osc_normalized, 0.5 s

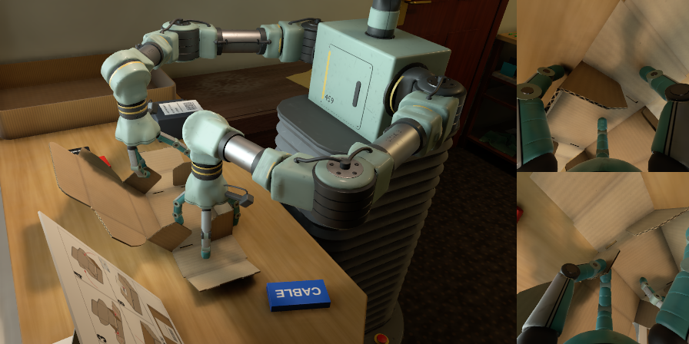R 566 -99 911, -9 0 -100, -35 94 3, 67, tips 0 -3 145, 96 56 128, -6 9 145. L 496 94 856, 1 0 -100, 40 92 0, 118, tips 0 66 147, 60 -34 146, -57 -34 146. Base. Camera 773 750 1482, -43 -71 -55, -88 48 6

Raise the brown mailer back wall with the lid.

[-0.171, -0.009, -0.096, -0.004, -0.075, -0.002, 0.01, 0.000, 0.000, 0.000, 0.000, 0.000, 0.000, 0.000, 0.000, 0.000, 0.000, -0.002, 0.001, 0.000, 0.000, 0.000, -0.64, 0.000, 0.000, 0.000, 0.000, 0.000, 0.000, 0.000, 0.000, 0.000, 0.000, 0.000, 0.000]
